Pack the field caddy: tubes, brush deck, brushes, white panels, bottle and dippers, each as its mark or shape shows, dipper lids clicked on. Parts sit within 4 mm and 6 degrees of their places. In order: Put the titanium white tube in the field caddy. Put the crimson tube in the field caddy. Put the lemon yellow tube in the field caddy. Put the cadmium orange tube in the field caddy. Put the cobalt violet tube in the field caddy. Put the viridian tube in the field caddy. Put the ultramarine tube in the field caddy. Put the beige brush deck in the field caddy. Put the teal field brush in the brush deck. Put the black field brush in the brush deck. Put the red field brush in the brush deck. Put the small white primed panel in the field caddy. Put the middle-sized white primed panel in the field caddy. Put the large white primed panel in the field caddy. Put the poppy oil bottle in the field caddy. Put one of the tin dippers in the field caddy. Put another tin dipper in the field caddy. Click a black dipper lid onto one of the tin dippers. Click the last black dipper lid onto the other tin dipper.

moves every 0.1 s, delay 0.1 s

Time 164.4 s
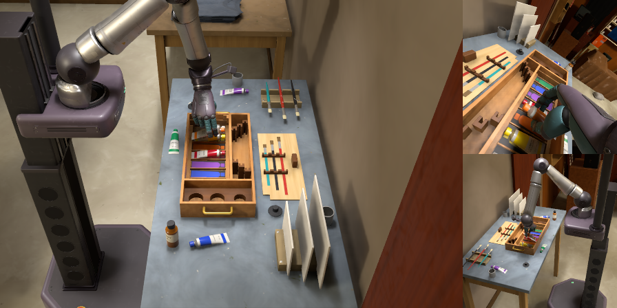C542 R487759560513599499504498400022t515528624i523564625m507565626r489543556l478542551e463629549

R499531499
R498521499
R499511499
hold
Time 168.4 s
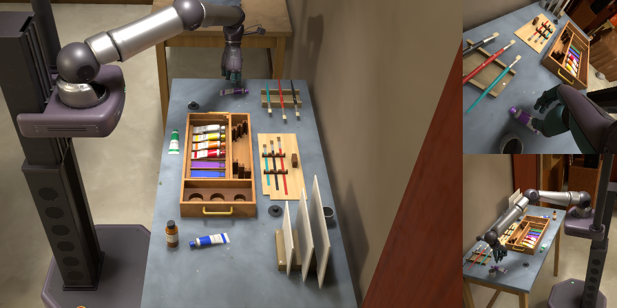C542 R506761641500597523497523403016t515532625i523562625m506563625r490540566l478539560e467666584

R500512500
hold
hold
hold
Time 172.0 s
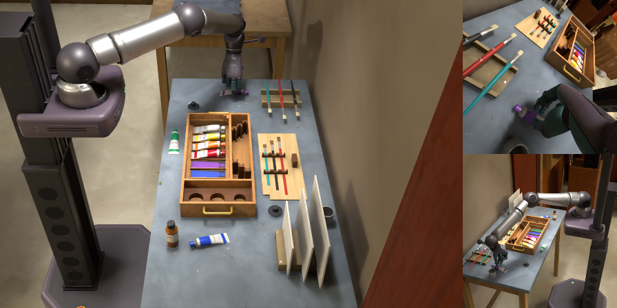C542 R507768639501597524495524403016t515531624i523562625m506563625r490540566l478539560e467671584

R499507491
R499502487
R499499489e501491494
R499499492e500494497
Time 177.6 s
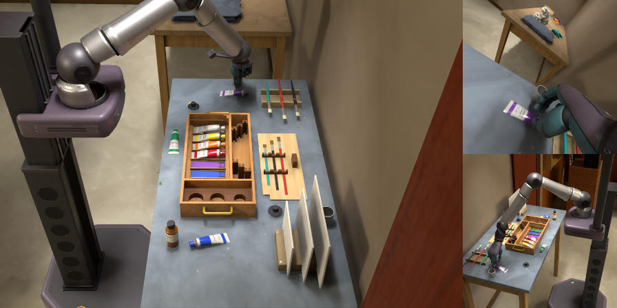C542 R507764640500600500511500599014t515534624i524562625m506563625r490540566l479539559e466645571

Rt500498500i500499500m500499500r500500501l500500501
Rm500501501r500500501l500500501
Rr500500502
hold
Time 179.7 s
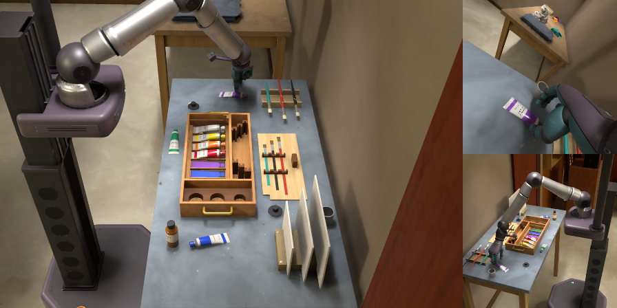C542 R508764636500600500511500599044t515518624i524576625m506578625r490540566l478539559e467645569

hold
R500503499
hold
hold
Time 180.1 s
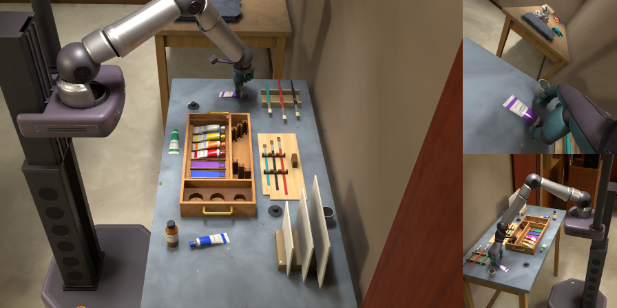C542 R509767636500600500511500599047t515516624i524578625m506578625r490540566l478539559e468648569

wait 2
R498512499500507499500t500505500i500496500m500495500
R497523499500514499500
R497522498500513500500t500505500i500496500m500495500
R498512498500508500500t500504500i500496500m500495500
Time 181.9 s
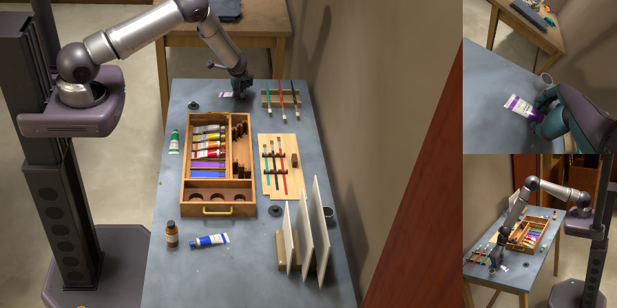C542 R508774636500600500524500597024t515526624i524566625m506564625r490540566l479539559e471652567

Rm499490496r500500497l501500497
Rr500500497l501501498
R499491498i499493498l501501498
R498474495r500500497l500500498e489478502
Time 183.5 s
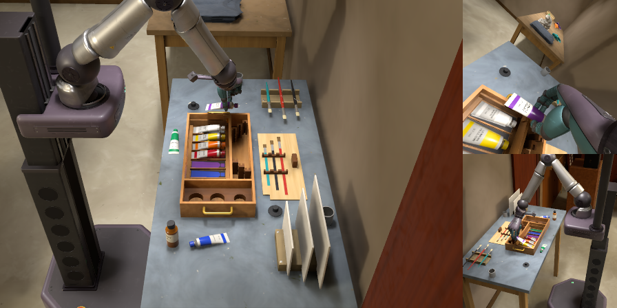C542 R497749582509600502507497600022t516527624i523566625m506563625r490543556l478542551e457623524

R480500417500493497500e479494461
R480502417500493498500e480497464
R482507426500493498500e486502468
R485514442500495498500e494509472
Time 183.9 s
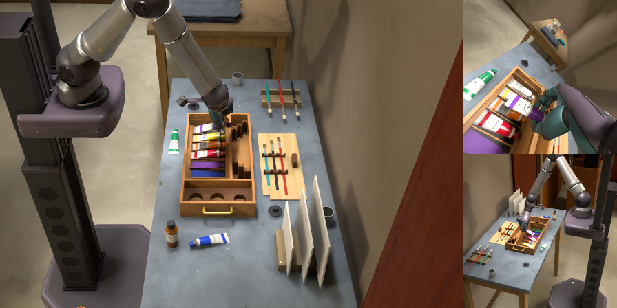C542 R490749554512599503499497600022t516527624i523566625m506563625r490543556l478542551e450620510

R490516462500496499500
R494512480t500516495m500490496
hold
hold
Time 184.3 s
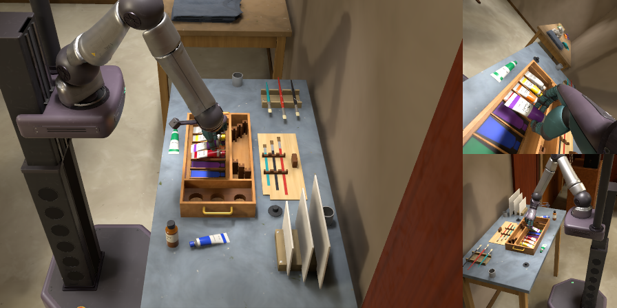C542 R487753538514599504493497600022t516527624i523566625m506563625r490543556l478542551e449623502

hold
hold
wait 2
R500511500499500500500
R500524500
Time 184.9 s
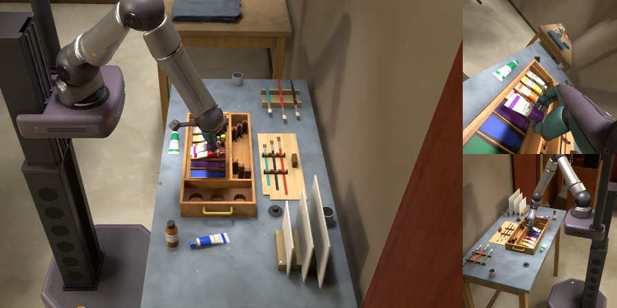C542 R487754538514599504493497600022t515527624i523565625m506563625r490543556l478542551e449623502

R499535500
R499537500
R499531500
R499521500
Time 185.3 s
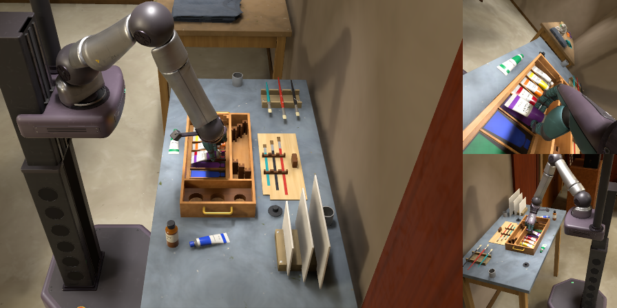C542 R487765538513599503493498600022t515527624i523565625m506563625r490543556l478542551e454631498

R499511500
hold
hold
hold
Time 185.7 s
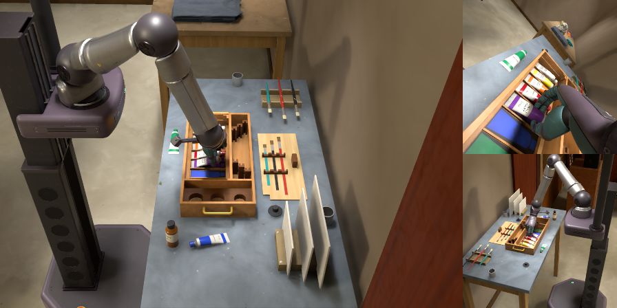C542 R487769538514599503493498600022t515527624i523565625m506563625r490543556l478542551e456636496

Rt500512497i500495499m500492497
Rt500504499i500498500m500497499
Rt500499500i500501500m500501500
Rt500497500i500503500m500503500
Ri500503500m500503500
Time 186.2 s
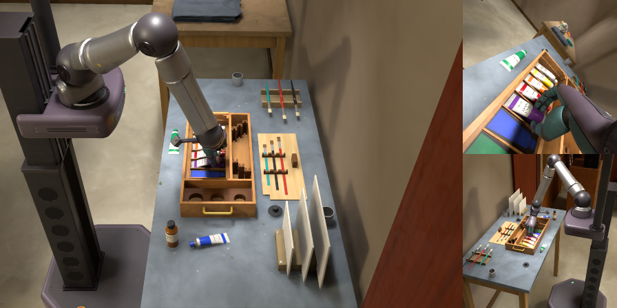C542 R487769538514599503493498600025t515525624i524566625m506564626r490543556l478542551e456636496

hold
Rm500504500r500499502l500499501
Rr500498506l501498505
Ri500501500r500499505l500499504
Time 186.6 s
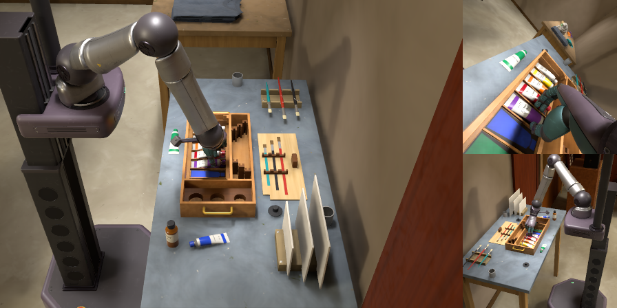C542 R487769538514599503493498600030t515524624i524569625m506568625r490542557l478541551e456636496

Rr500499503l500499503
Rr500500502l500500502
Rr500500502
Rr500500502l501500502
R498490500t500504500i500496500m500495500r500499504l501499503
R495474500
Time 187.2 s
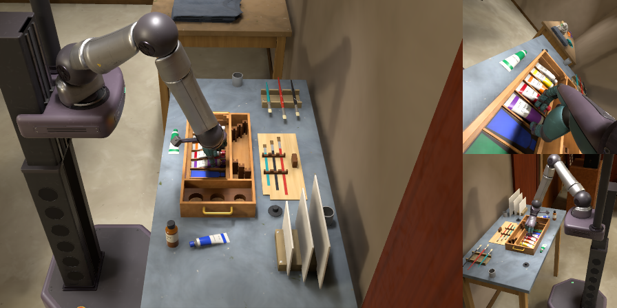C542 R487769538514599503493498600031t515523624i524570625m506570625r490541563l478540557e456636496

R489462504499493500500t500504500i500495500m500495500
R479461513497481500500t500503500i500496500m500496500
R470471523495467500500t500503500i500497500
R463483532493456500500t500503500i500498500
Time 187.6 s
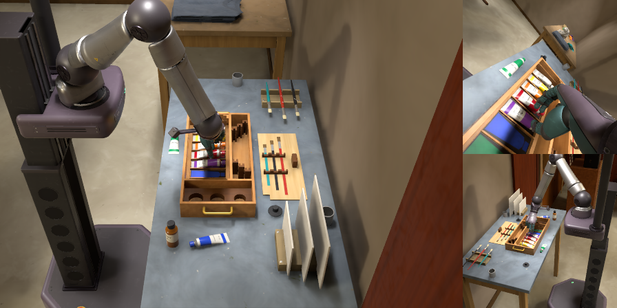C542 R484759539514599503486499599021t515528624i524564625m506564625r490540566l479539559e452627500

R460493536492450500500m500498499
R458498538492447499500t500507498i499496499m500496498r500500498l500501499
R458499538492445499500t500502500i500499500m500499500r499500500l500501500e510492559
R457499538492445500500t500507498i500496499m500497499r500500498l500501499e507493564
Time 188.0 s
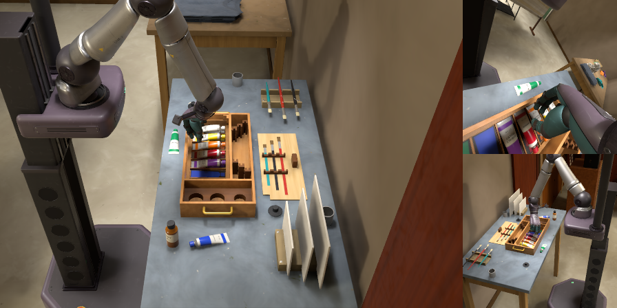C542 R472755550513599502437507577015t515531624i523562625m506561625r490540566l479539559e454621516

R458503538492446500500t499498501i501502500m500503501r500500501l500500501
R458509538492447500500
R466520531493456500500i500503501m500503501
R478530520496471500500t500498501
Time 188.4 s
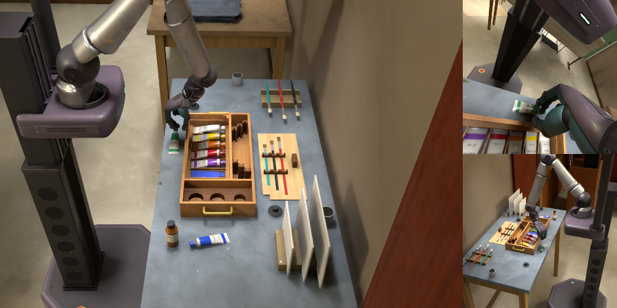C542 R458756563513599501404512524013t515533624i524561625m506562625r490540566l478539559e456620537

R489530509498485500500
R495520502
hold
hold
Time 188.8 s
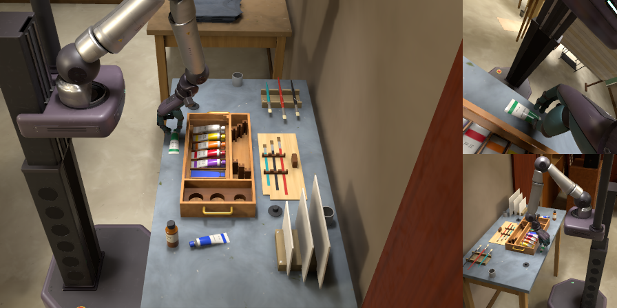C542 R452765569513599500401513498016t515531625i524563626m506562625r490540566l478539560e461627548

hold
R499500499
hold
hold
R499506499
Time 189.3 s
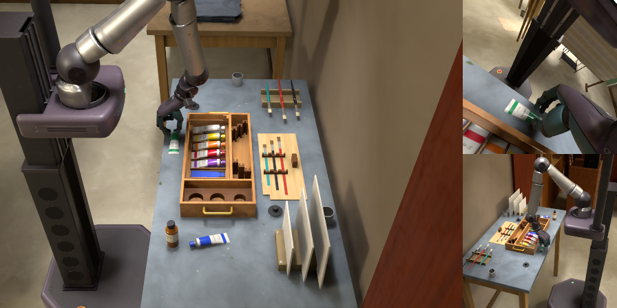C542 R452766568513599500401513498016t515531625i524563626m506562625r490540566l478539560e462628549

R499511499
R497513499e510513498
R494510499e509511496
R489506499
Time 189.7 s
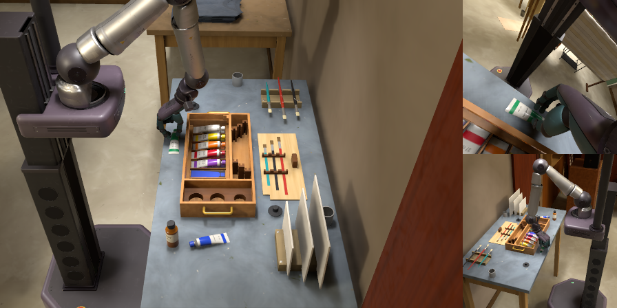C542 R452769568513599500401513498016t515531625i524563626m506562625r490540566l478539560e464630549

R487502499
R489500499
R493500499
hold
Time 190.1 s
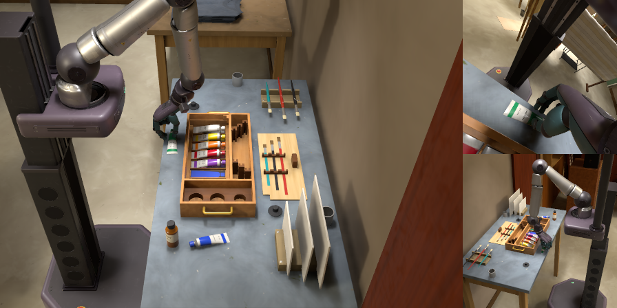C542 R448770568513599500401513498017t515531625i524563626m506562625r490540566l478539560e465631548

hold
Rt501501499
hold
R500491501500500503500t501491499i500510500m500510500
R502474503500500507500t500488499
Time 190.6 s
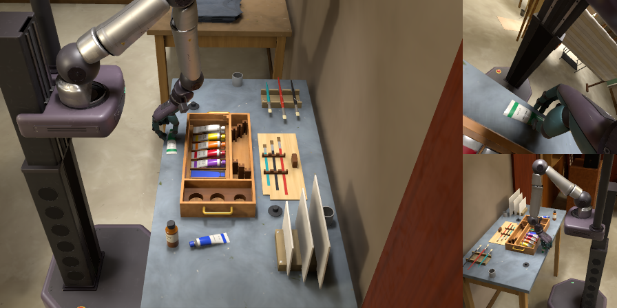C542 R448770568513599500401513498017t515531624i524563626m506563625r490540566l478539560e465631548

R504474505500500509500t500490500
R504492506500500510500t500497501
R502508504500500508500
R501511502
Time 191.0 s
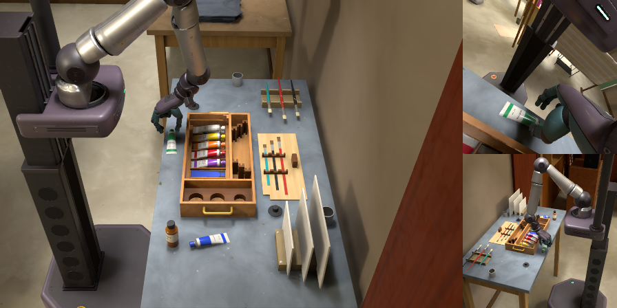C542 R449765570503600500400503498037t515520624i524572626m506572625r490540566l478539560e464629546

Rt500501500
hold
hold
hold
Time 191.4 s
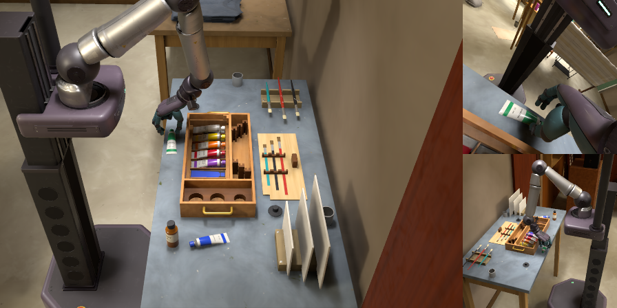C542 R449767571500600500400500498036t515521625i524572626m506572625r490540566l478539560e467633546

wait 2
R501511500500497500500
R502520500500495500500
R502522499500494500500
R501515499
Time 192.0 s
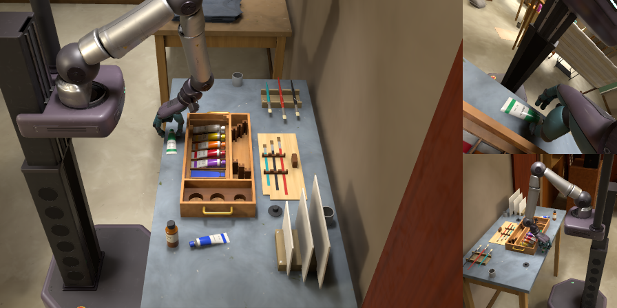C542 R449771571500600500400500495036t515521625i524572626m506572625r490540566l478539560e468636547

hold
hold
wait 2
Rt500505500i500494500m500495500
hold
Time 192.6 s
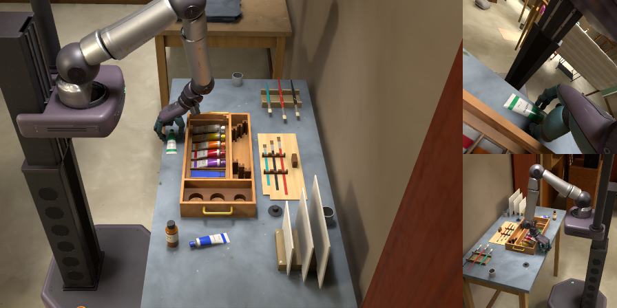C542 R450774571500600500400500492036t515521625i524572626m506572625r490540566l478539560e470640549

Rt500505500i500494500m500495500
Rt500505500i500494500m500495500
Rt499500500i500499500m500495500
Rm500495500
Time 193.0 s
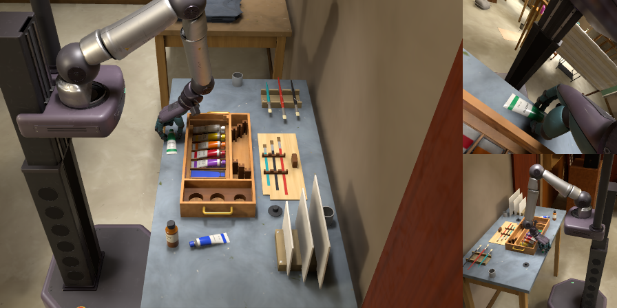C542 R450774571500600500400500492025t515526625i524566626m506566625r490540566l478539560e470640548

Rt500506499i499496499m500499499
Rt501514497i499493498m500497498r500500498l501500498
Rt502520494i499490497m499495497r500500497
Rt502519494m499492497l501500497
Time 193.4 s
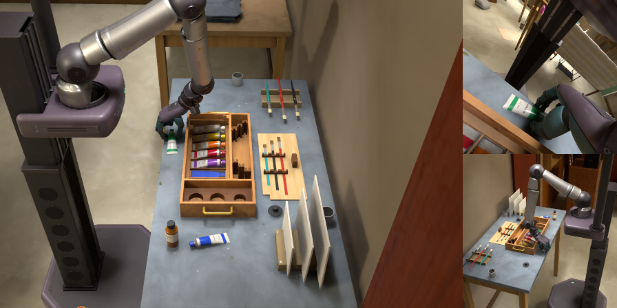C542 R450774571500600500400500492024t515526625i524565626m507565625r490540566l479539559e470640548

Ri499490497r500500497
Rr500500497l501500498
Rr500500497l500500498
Rt502518495r500500497l500500498
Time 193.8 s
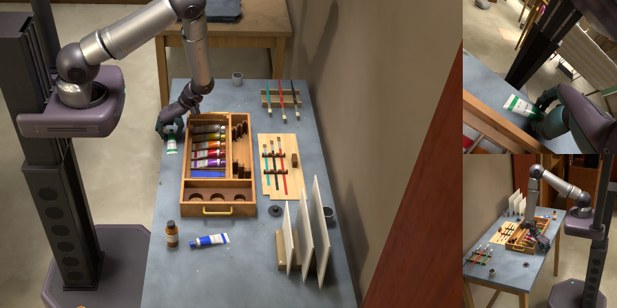C542 R450774571500600500400500492022t515528624i524565625m506565625r490540562l479539556e470640549

hold
Rr500501497l500501498
R499497499
R500483498e491485499
R501465496500502500500i498489497r500501499l500501498
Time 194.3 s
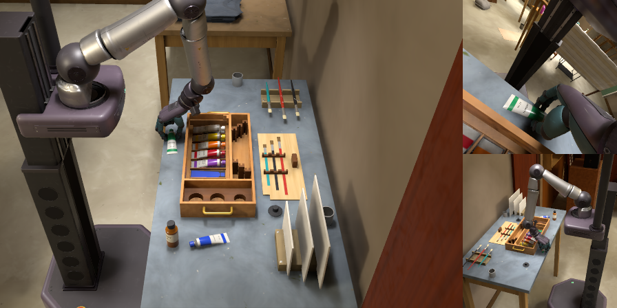C542 R450773571500600500400500492022t515528624i524565625m506565625r490541558l479540553e470639548

R505446490498508499500
R511436482496516498500
R520443469493529497500r499501499l500501499
R528457458492540496500e466463466
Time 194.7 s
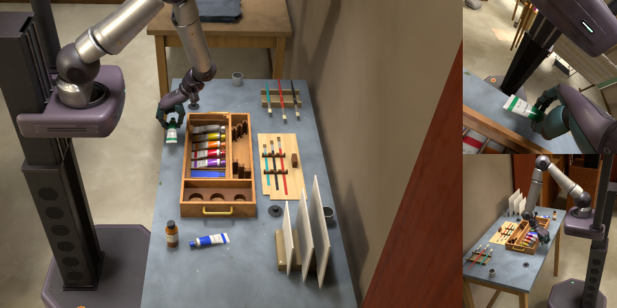C542 R452756567501600497400501503022t515528624i524565626m506565625r490541557l478541551e462626543

R534475450491547494500
R536488446490550491500
R537496445490551489500
R537499445490551488500
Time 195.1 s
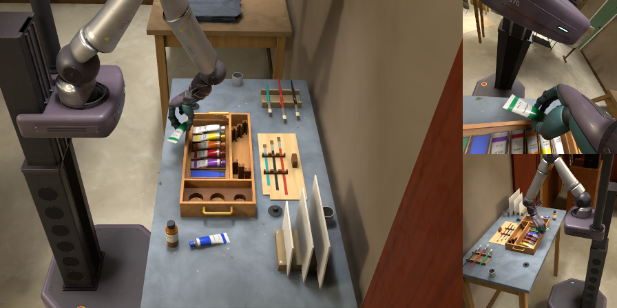C542 R464748551504599485416511553022t515528624i524565626m506565625r490542556l478542551e452616532

R537500445491550486500
R537500445491550484500
R537500445491549482500e485492484
R535501447492546481500e488495485
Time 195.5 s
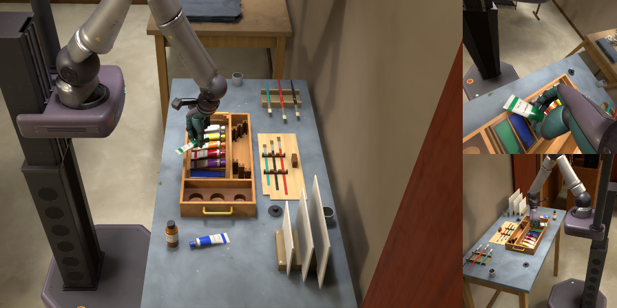C542 R477748532507596471462529588022t515528624i524565626m506565625r490542556l478542551e447613524

R528509457493537484500
R519517469495526488500
R510516483497515493500
hold
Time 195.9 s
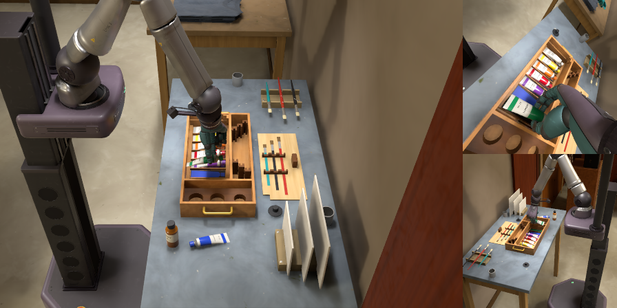C542 R486751518509592461505538592022t515528624i524565626m506565625r490542556l478542551e445613519

R500503498
hold
R499500500
hold
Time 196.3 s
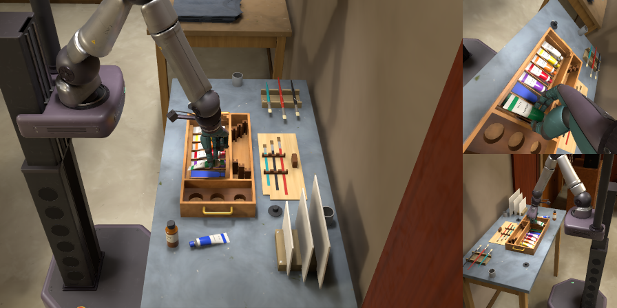C542 R487753517509591460509539592022t515528624i524565626m506565625r490542556l478542551e446615516

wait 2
R500511501499499499500
R500524501498499499500
R500535501
R500537500
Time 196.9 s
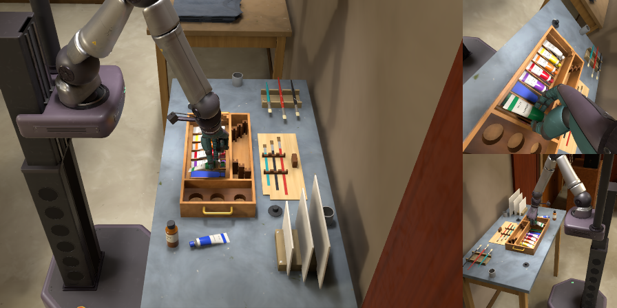C542 R487756517510591459509540591022t515528624i524565626m506565625r490542556l478542551e449617515

R499531501
R499521502
R499511502
hold
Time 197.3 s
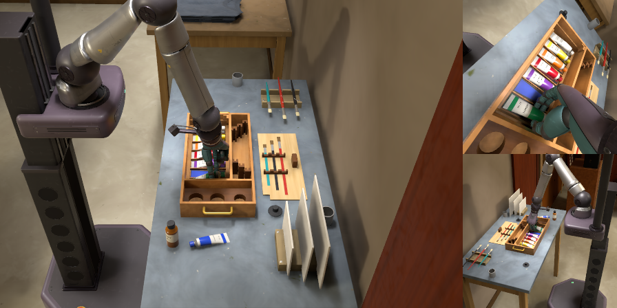C542 R487767517510591459509541591022t515528624i524565626m506565625r490542556l478542551e455625511

hold
hold
Rt502513497i499492498m500494498r500501500
Rt501505499i500497499m500498499
Rt500499500i500501500m500501500r500499500
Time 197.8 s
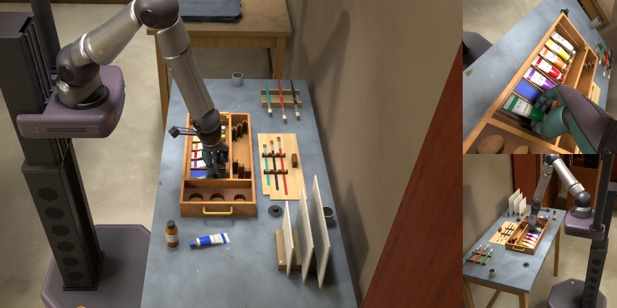C542 R487768518510591459509541591022t515527624i524565626m506565625r490542556l478542551e456626510

Rt500497500i500503500m500503500r500499500
Ri500503500m500503500
hold
Ri500502500r500499502l500499502
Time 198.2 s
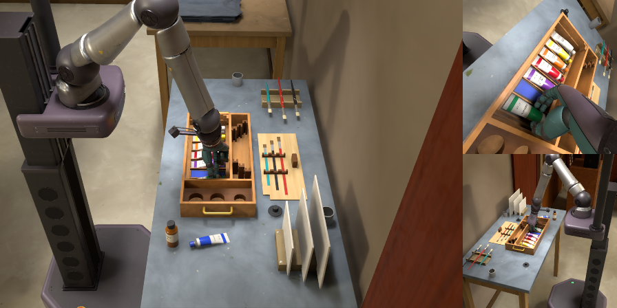C542 R487768518510591459509541591028t515525624i524568626m506567625r490542556l478542551e456626510

Ri500501500r500499504l500499503
Rt500501500l501498506
Rr500499506l501499503
Rl501498504
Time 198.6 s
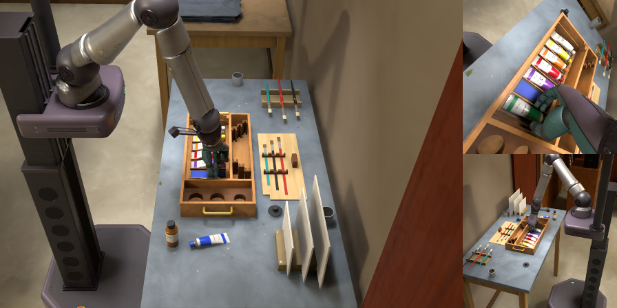C542 R487768518510591459509541591029t515524624i524569626m506568625r490541560l478541554e456626510

Rr500500504l501499503
Rr500500502
R498491503t500491500i500509500m500510500r500500502l500500502
R496477510
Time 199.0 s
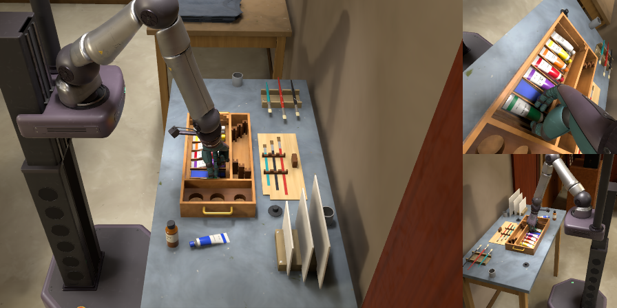C542 R487768518510591459509541591029t515525624i524569626m506568625r490540565l479539558e456626510

R495462510500505498500
R495452503501514495500
R495456490500527492500
R496470475499538490500
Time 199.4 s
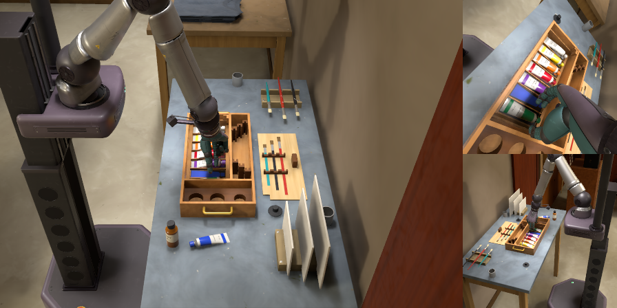C542 R486758520510590458515540590046t515516624i524578626m506578625r490540566l478539559e449618514

R498486465496544492500
R499495461494547496500
R500499461494548500500
R500500462495548502500e524504556
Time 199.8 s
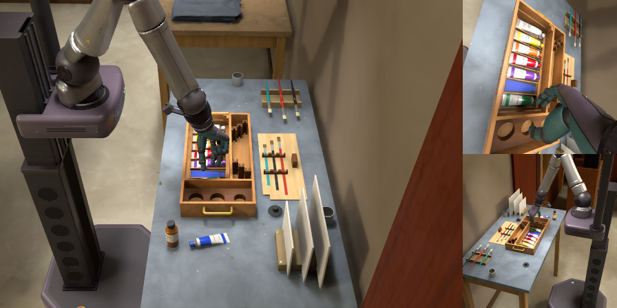C542 R485751510497589454557540572047t515516624i524578626m506578625r490540566l478539559e441612514

R501499461498547503500e527510559
R502498460501547502500e527515550
R501497458505547499500e522515529
R499497458507547494500e515512505
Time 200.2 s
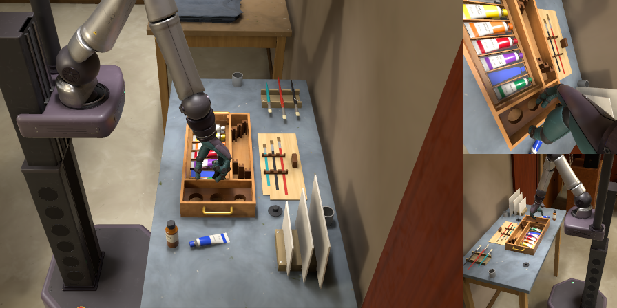C542 R484751498470587461585543531047t515516624i524578626m506578625r490540566l478539559e449614531

R497498457508546489500e504506481
R496499457507546485500e491498458
R496499462505541484500e479493445
R494500473504532487500e484495460
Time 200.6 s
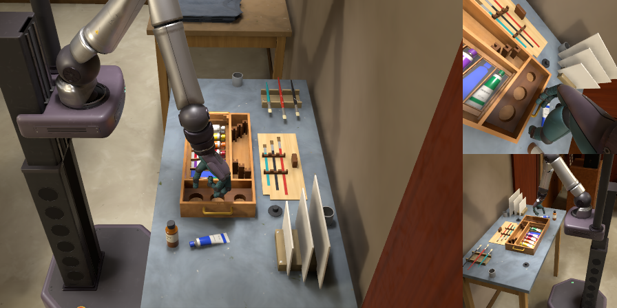C542 R484751485464593488593534485047t515516624i524578626m506578625r490540566l478539559e451616528

R494499481501523489500e503503497
R496499485500518491500e517509522
R499498486498517491500e522512530
R499498485498517491500e521514528
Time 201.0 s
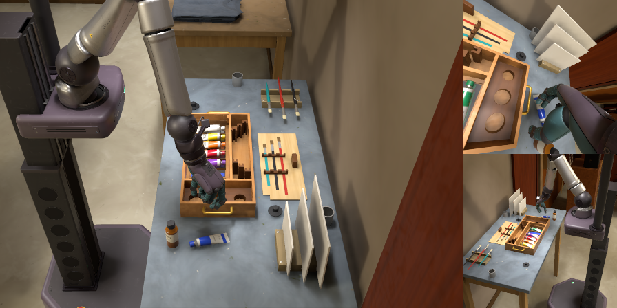C542 R483751478476597501587522457047t515516624i524578626m506578625r490540566l478539559e450616522

R497500479497524489500e526521531
R496504471495535485500e533532535
R495515464494544486500e541546534
R495528460494548489500e546560530
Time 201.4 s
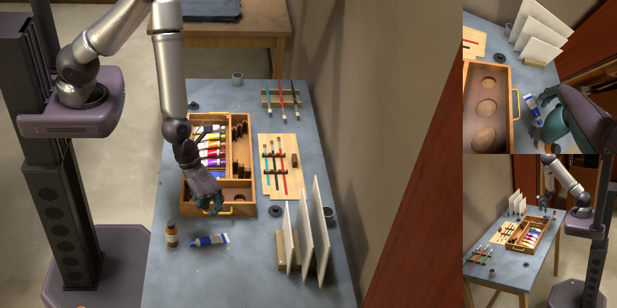C542 R483752471488599503575511434047t515516624i524578626m506578625r490540566l478539559e458623531

R496537466495540493500e543567525
R498541477497527496500e536565520
R498533489498515498500e524550515
Re513530509
